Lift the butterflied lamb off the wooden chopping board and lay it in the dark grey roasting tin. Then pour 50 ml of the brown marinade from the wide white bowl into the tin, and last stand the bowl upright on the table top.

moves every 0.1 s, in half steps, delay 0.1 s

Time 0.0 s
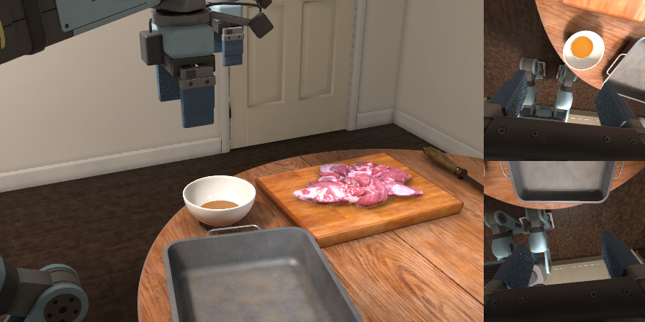C525 R482566432500600500539500408094e423532352 L490579542500600500539500408094e420546613

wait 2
R503502497502502499500
R506504489504504500500
R509508484506508504500
R513512478508510503500e496524484
R516514474510512505500e495532481
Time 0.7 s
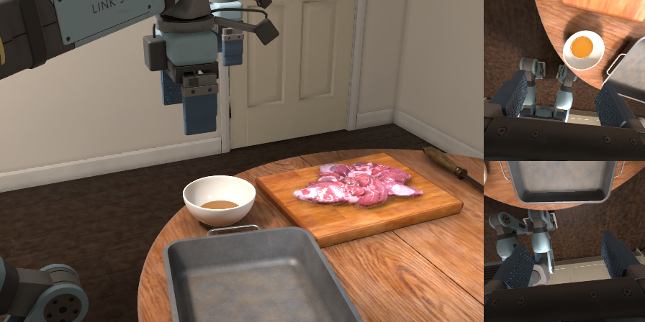C525 R484567429499600504535504406094e423535350 L490579542500600500539500408094e420546613

R518520469513514506500e498544477
R521526466516516507500e499552475
R525532466516518509500e500560474
R526540468517518510500e506566476
R528548474520516512500e511576479
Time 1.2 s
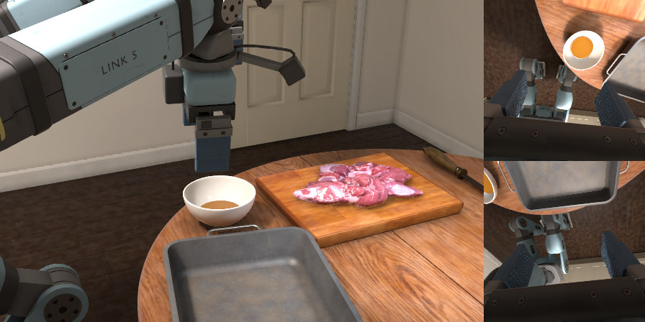C525 R489575420494598519520519404094e423548344 L490579542500600500539500408094e420546613

R531556479520516513500e515578483
R533564487519516516500e522580489
R536568499518514519500e530586495
R537574511518512519500e539594502
R536578527516510519500e546592514
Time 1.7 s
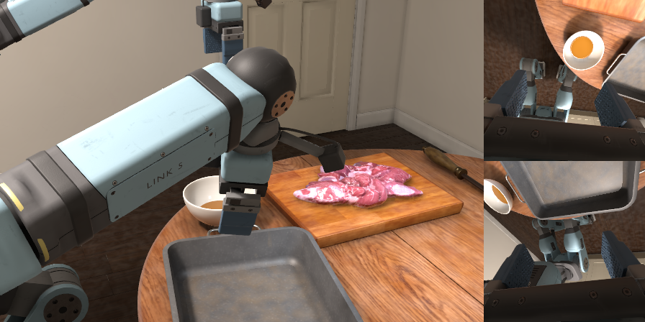C525 R499592417484591539501539408094e428571340 L490579542500600500539500408094e420546613

R537578544515506522500e556586523
R536580559513504523500e564578533
R534576575508500520500e569570544
R533570594506498521500e581568558
R529566607503494518500e581548565
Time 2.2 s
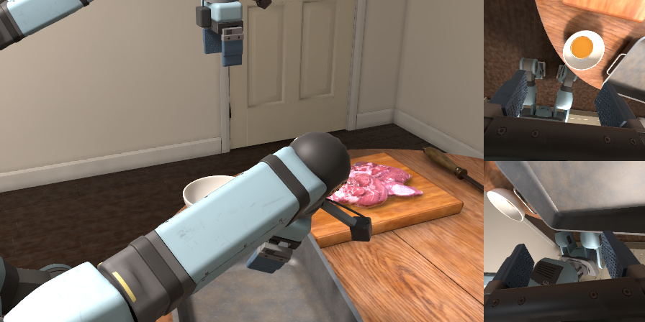C525 R508613433467580550488549414094e444594347 L490579542500600500539500408094e420546613

R527556612498492512500e582536573
R532544619497488503500e584526583
R535538622496486495500e583514590
R534530624493484488500e577502592
R527522623490484485500e576488599
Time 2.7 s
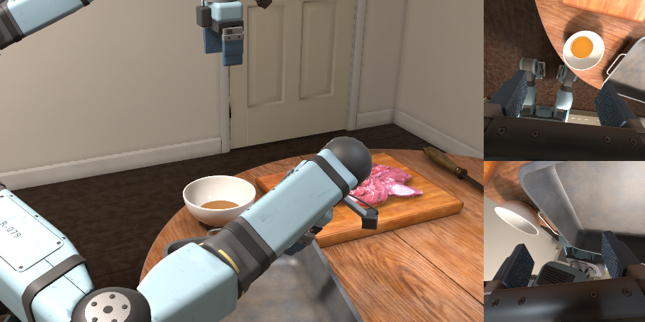C525 R517627465458580543495546411094e468604369 L490579542500600500539500408094e420546613

R524514620489484483500e566476596
R521506614488484481500e560464599
R518502607487484479500e550460594
R515498597485484478500e543454593
R514492589485486478500e535448589
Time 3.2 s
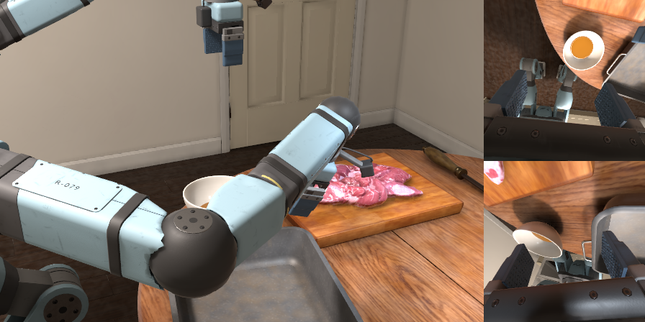C525 R523629497466590526517533407094e486597397 L490579542500600500539500408094e420546613

R514488580487488477500e526446582 Le500500500
R515486570486488475500e521446575
R513484559487490477500e514448568 Le500498500
R512484551487492479500e508452559
R511484545487492479500e503456552
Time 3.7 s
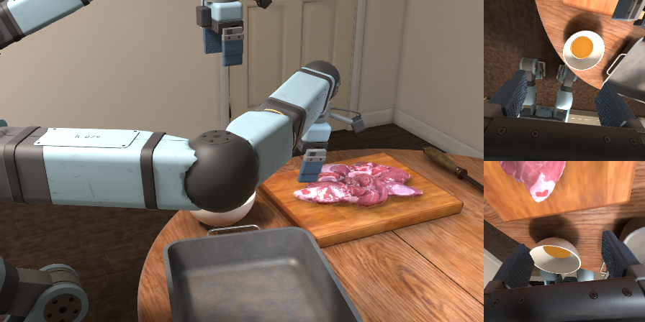C525 R527626517484598510532515407094e493582420 L490579542500600500539500408094e420546613

R510482537491494482500e502456549
R509484529492494486500e499468537
R507486523493496488500e498474529
R506492515494498491500e498478522
R504494509498498494500
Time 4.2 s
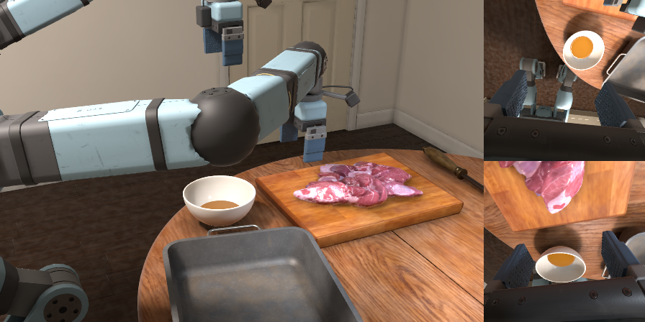C525 R529622525497600501538502408094e493572432 L490579542500600500539500408094e420546613

hold
hold
R503502501 L500496500
R510520505 L500478500
R518544508 L500456500
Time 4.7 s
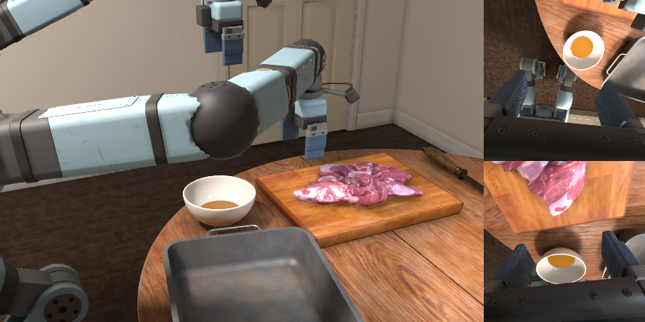C525 R530622527500600500539500408094e493570434 L490578542500600500539500408094e420546613

R526566511499498498500 L500434500
R530578512e504534531 L500416500
R523576510 L500408500
R513566506 L500406500e490452469
R505556502 L499410498e480440467
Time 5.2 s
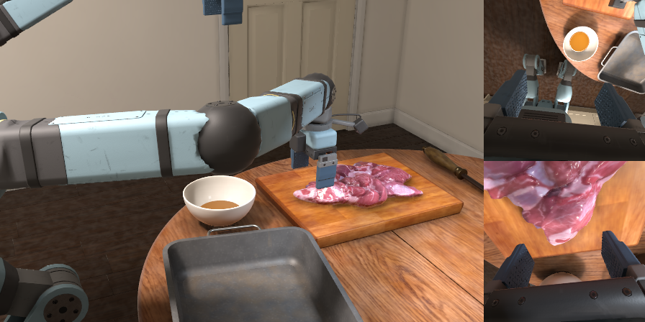C525 R537641529500600500540500408094e494579440 L490557542500600500539500408094e419538608

R500550500 L497418499e479442463
R500540500 L500438500e481454469
R502530499500500500460 L503458501e483462474
R500516500500500500460 L501480502e490478485
R500508500500500500460
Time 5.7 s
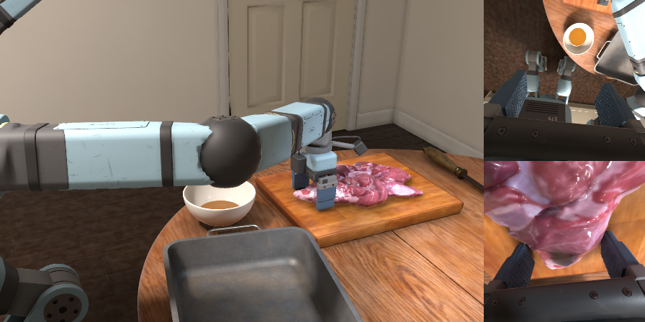C525 R537652530500600500540500408082e494585442 L490539542500600500539500408094e414524599

R502506499500500500490
R502504499500500500490
R502502499500500500490
R500502500498500501490
R500504500498500501490
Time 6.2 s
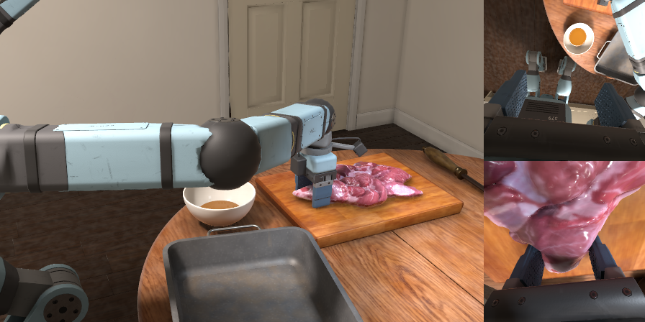C525 R537652530500600500540500409051e494585441 L490539542500600500539500408094e413523598

R500504500500500500490
R500502500500500500490
R502502499500500500490
R502502499500500500490
R502502499498500501490
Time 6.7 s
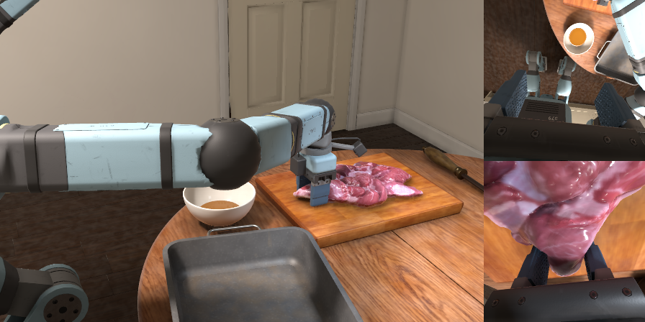C525 R537652530500600501541500409047e494586441 L490539542500600500539500408094e413523598

R500502500498500501490
R500502500500500500490
R502502499500500500490
R502502499499500498490
R501502502499500498490
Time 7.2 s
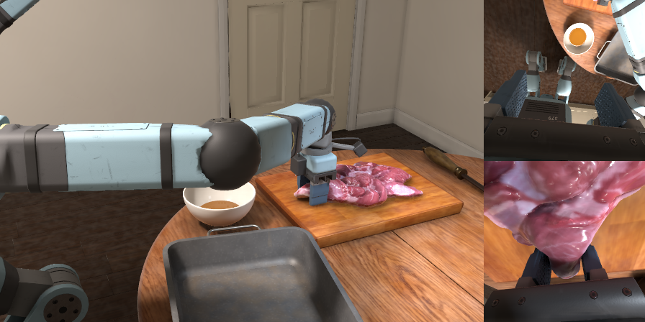C525 R537652530500600500541500409039e494586442 L490539542500600500539500408094e413523598

R500502500500500500490
R502502499500500500490
R502502499498500501490
R501502502498500501490
R500502500500500500490
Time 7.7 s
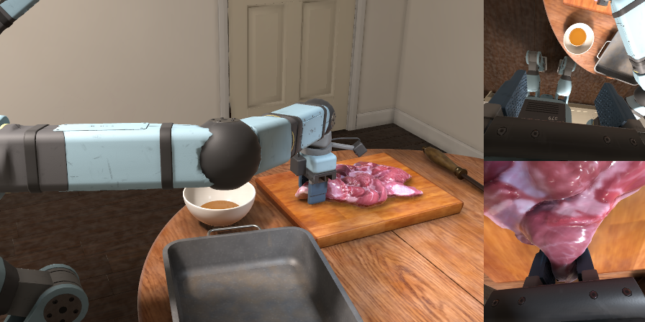C525 R537652530500600500541500409026e494586442 L490539542500600500539500408094e413523598

R502502499500500500490
R502502499500500500490
R500502500500502500490
R502502499500502500490
R502502499500500500490
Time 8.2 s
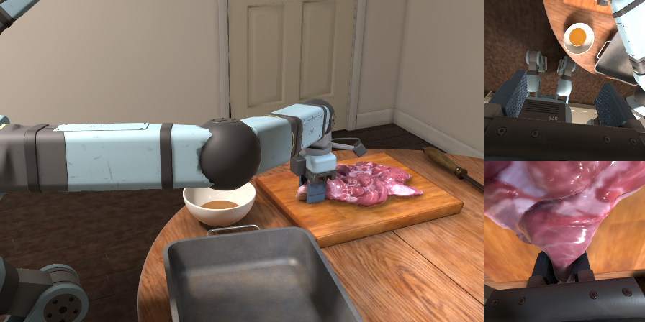C525 R537652530500600500540500408020e494586442 L490539542500600500539500408094e413523598

R500502500500500500490
R501502502499500498490
R503500501499500498491
hold
R503486501
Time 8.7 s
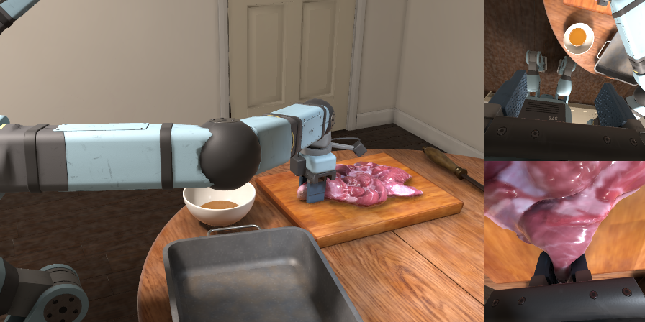C525 R537652530500600500540500408017e494586442 L490539542500600500539500408094e413523598

R505466502
R508450503
R510440505
R514424507e499462509
R517410510e496454512
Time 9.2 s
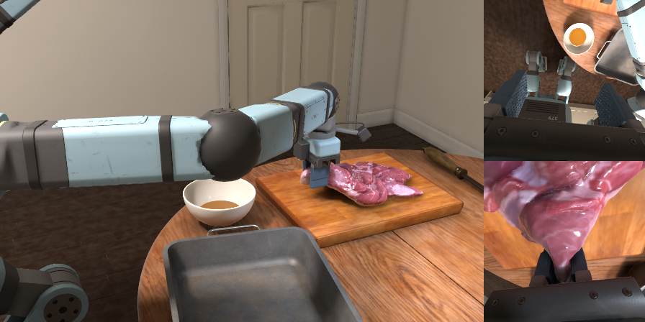C525 R539642530500600500540500408017e494582442 L490539542500600500539500408094e413523598

R519404510e497458514
R519404510e495460515
R521400511502500495500e495456519
R524396512e489454521
R526394511504500494500e491454527
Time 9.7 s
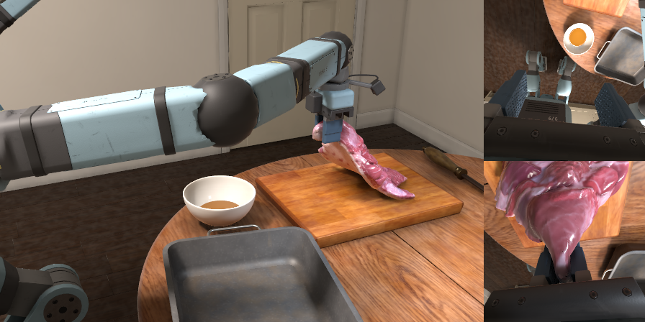C525 R545616533500600500540500408017e493571447 L491539542500600500539500408094e413523599

R524396512503500492500e489458528
R525396514503500492500e485456534 L497498499
R527398513503500492500e484458541
R524400512e479458545
R521406511503500492500e480462547
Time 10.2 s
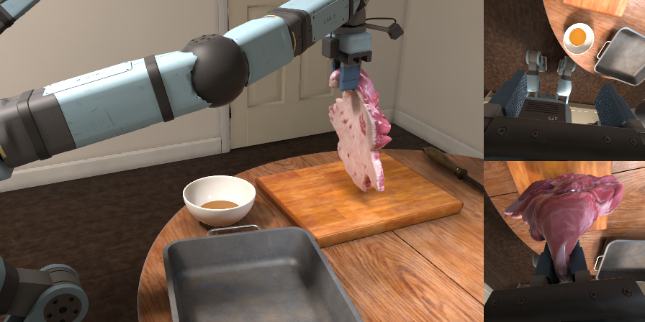C525 R552590536503600502540501409016e489560457 L491539542500600500539500408094e413523598

R516424509e481470540
R513448506e482478531
R508472503e489488515
Re496494500
hold
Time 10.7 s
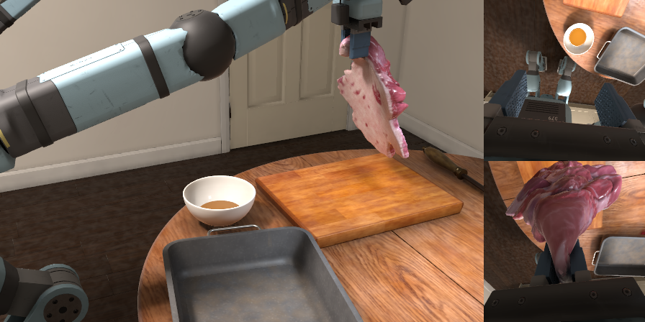C525 R556576538505600503541501409016e485554468 L490539542500600500539500408094e413523598

R497490499
hold
hold
hold
hold
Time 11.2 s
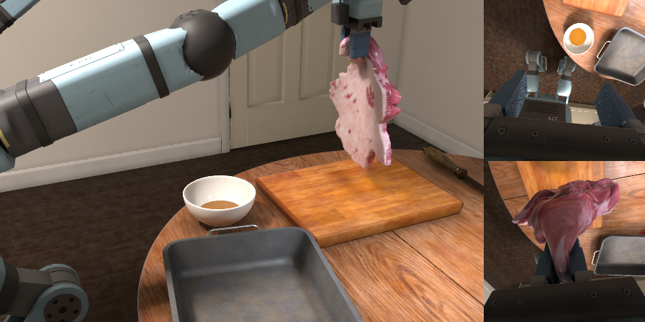C525 R556576538505600503540501409016e485554468 L490539542500600500539500408094e413523598

hold
hold
hold
L497498499
R498492494500502496500
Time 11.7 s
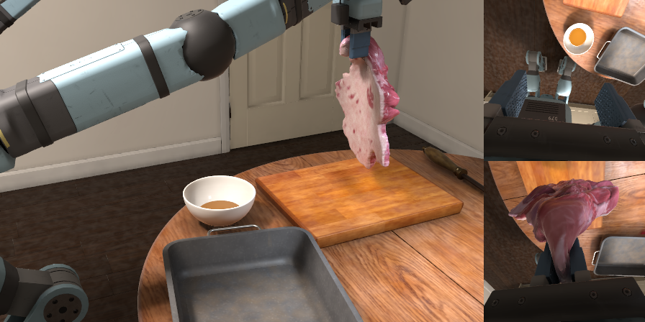C525 R556576538505600503540501409016e485554468 L491539542500600500539500408094e413523598

R490490476500510496500
R482490453501520497500
R473490431504528499500e519488391
R468492418502534499500e511484382
R465492413502536499500e506488384
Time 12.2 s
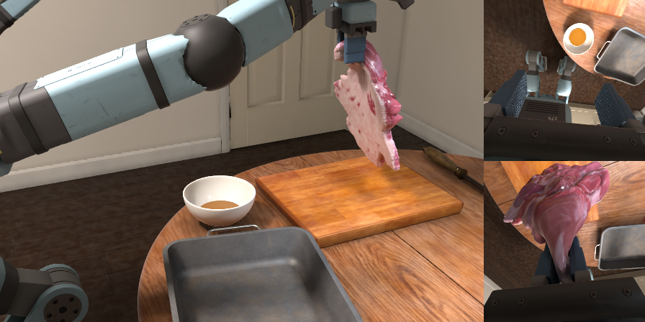C525 R551576526506600503524501403016e488552452 L491539542500600500539500408094e413523598

R464490413502538499500e500492390
R464490413500538500500e494494397
R465488413500536500500e489496401
R465490413502536499500e483494402
R465492413502538499500
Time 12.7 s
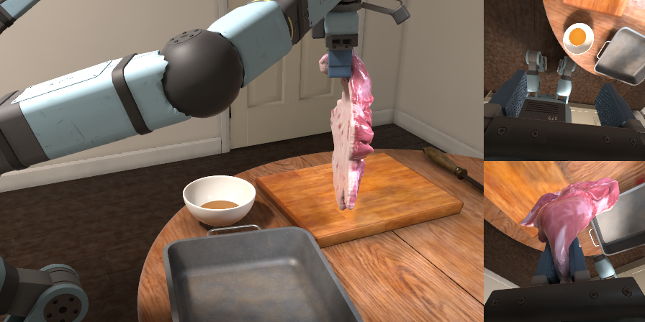C525 R542576502505600501489502401015e488551422 L490539542500600500539500408094e413523598

R465490413500538500500
R465490413500538500500
R464490415500536500500
R464490413498536501500e467504421
R465490413498538501500e464504424
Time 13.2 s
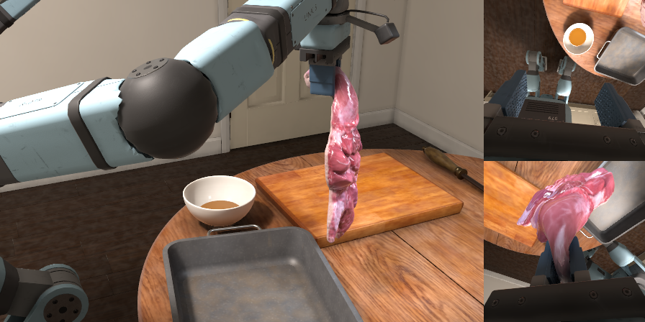C525 R533576478504600501455503411015e481552397 L491539542500600500539500408094e413523598

R466490414500538500500e462508425
R464492415500536500500e461514427
R466492414497536499500e458514431
R466492414497536499500e458516437
R464490415498536501500e453520435
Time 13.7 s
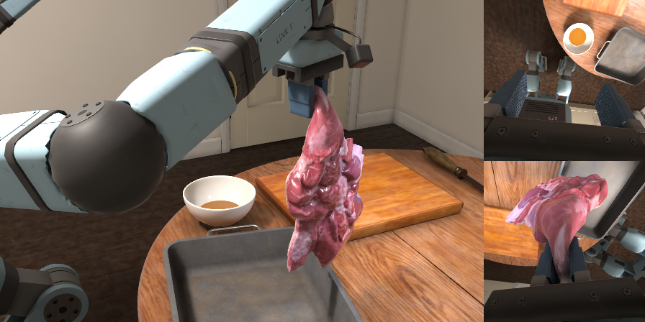C525 R523576454503600501426503433015e470556376 L491539542500600500539500408094e413523598

R464490413498536501500e452524439
R466490414498536501500e451526442
R466492414498538501500e453530447
R466496419496536501500e452532450
R469514426496532501500e455536456
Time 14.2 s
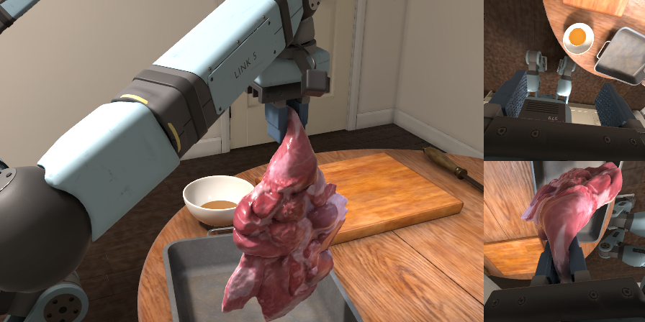C525 R514576430501600501407502463015e456564358 L490539542500600500539500408094e413523598

R475534443498526501500e456538459
R483554468498516501500e467530472
R491566493496508500500
R495570509
R495568521
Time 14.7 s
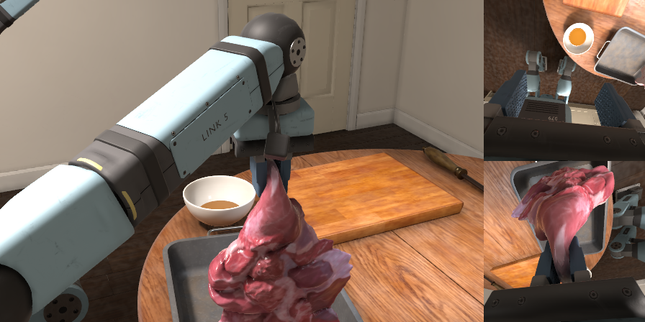C525 R509591420500600501402500480015e446574349 L490539542500600500539500408094e413523598

R492562535
R489558547
R486558557
R487560561
R488560563
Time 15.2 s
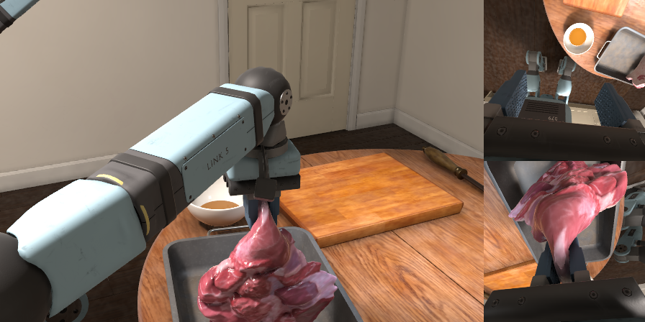C525 R506609433501600500402501480015e449575350 L490539542500600500539500408094e413523598

R487560561e535488529
R487558559e536486531
R487558559
R486562557
R487564555
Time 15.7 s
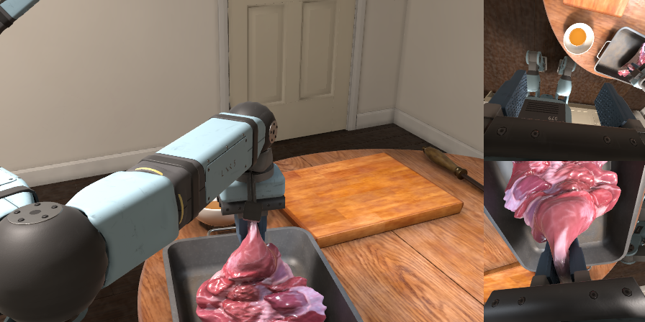C525 R503627450501600500402501479015e459573358 L490539542500600500539500408094e413523598

R489564554
R489562549
R491556538e532502537
R494550528
R496544523
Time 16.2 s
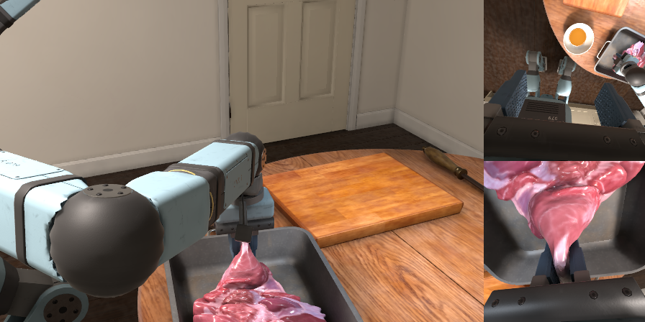C525 R500642462501600500402501479015e469574369 L490539542500600500539500408094e413523598

R497540519
R496538517
R496532512
R498518507
R501504502500500500490
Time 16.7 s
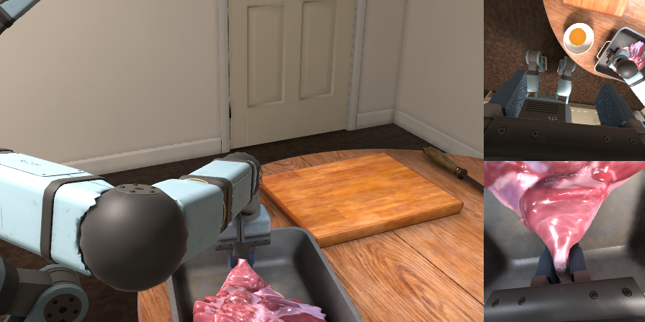C525 R499654468501600500402500479015e474577375 L490539542500600500539500408094e413523598

hold
R499498498500500500494
R499498498500500500494
R500498500500500500494
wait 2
R500496500500500500540
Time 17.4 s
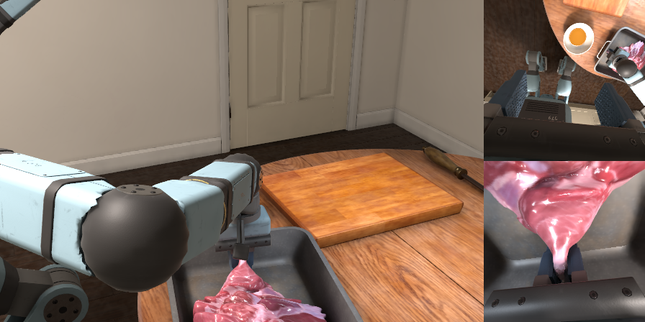C525 R499654468501600500402500479011e475578376 L490539542500600500539500408094e413523598

R500492500500500500540
R500494500500500500540
R500498500500500500540
R500498500500500500540
R500498500500500500540
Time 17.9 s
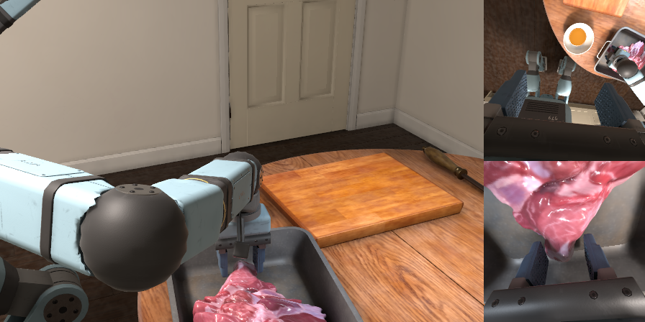C525 R499653468500600500402500479051e474578375 L490539542500600500539500408094e413523598

R500500500500500500540
R500500500500500500531
hold
hold
R500476500
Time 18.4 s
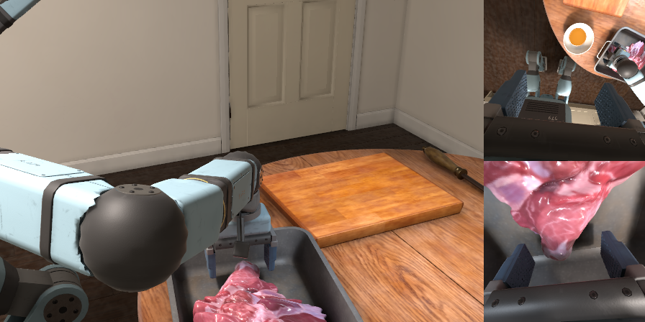C525 R499653468500600500402500479094e474577375 L490539542500600500539500408094e413523598

R500448500e493478494
R499424503e491466495
R497408510498496501495
R495412530497486503500
R491428553496474506487
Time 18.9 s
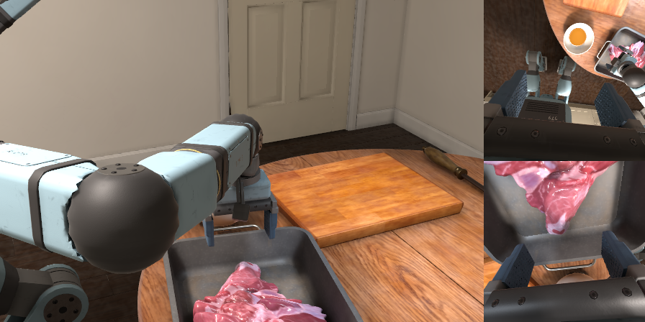C525 R499637469500600500402500478094e473571374 L490539542500600500539500408094e413523598

R490460577492464507500
R487490593490456508492e554476603
R486504600490452508500e552484611
R485506603492452507493e545490613
R485506603492452507500e537494616
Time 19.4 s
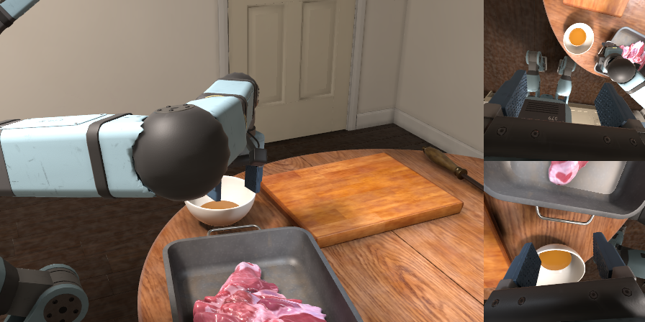C525 R495628493495599491419490442066e484565396 L490539542500600500539500408094e413523598

R487506602492452507492e530498615
R487504602493452509500e523500618
R486506600493452509492e515500619
R486506600492454507500e508504617
R487504598492456507495
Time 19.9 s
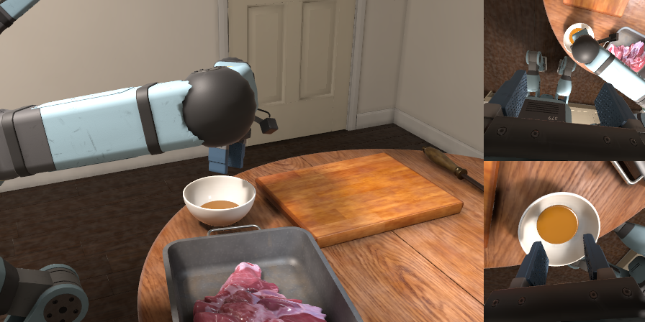C525 R492629519493598481451480415050e492564430 L490539542500600500539500408094e413523598

R489504586494460507500
R489504571493466505497
R493502552495474504500
R496502534499484503500
R500502515500492500500
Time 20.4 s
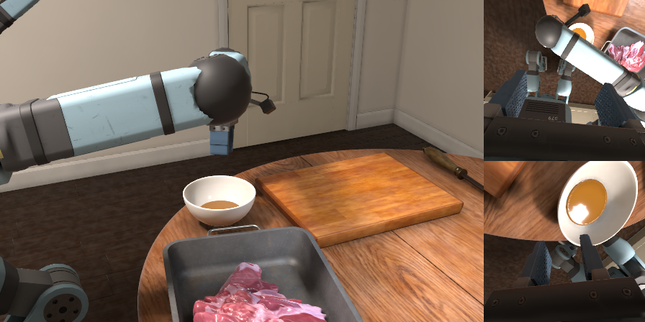C525 R489630540496596472485472405042e491567455 L490539542500600500539500408094e413523598

hold
hold
hold
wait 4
R505518491
R511536485e504510488
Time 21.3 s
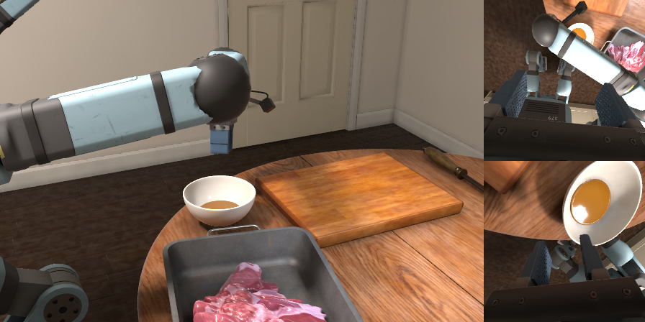C525 R489630542497596472488472405042e491567457 L490539542500600500539500408094e413523598

R512552482
R510558481
R503558481
R500548485
R499540487
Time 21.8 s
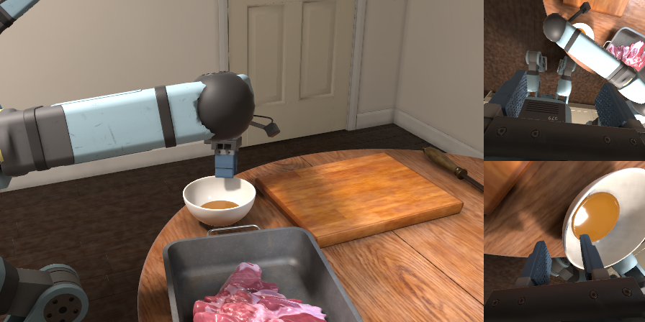C525 R491644538497596472488472405042e492573454 L490539542500600500539500408094e413523598

R499530492
R499518496
R499506498
hold
R500498500500500500460
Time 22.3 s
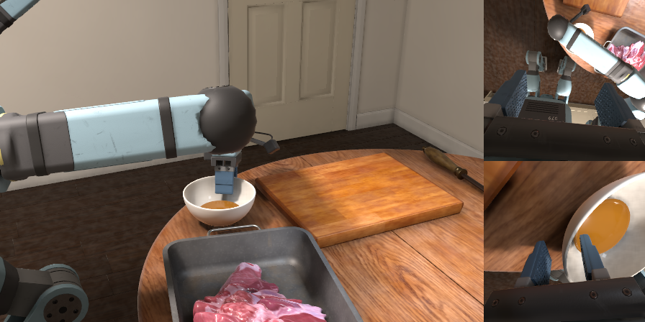C525 R491651536497596472488472405042e493577453 L490539542500600500539500408094e413523598

R500498500500500500460
R500500500500500500464
hold
hold
hold
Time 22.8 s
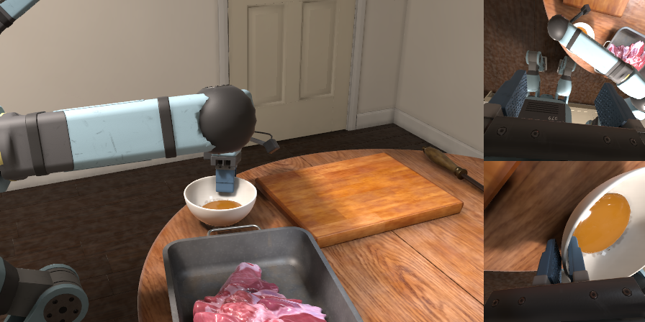C525 R491651535497596471488471405013e493577453 L490539542500600500539500408094e413523598

hold
hold
hold
hold
hold
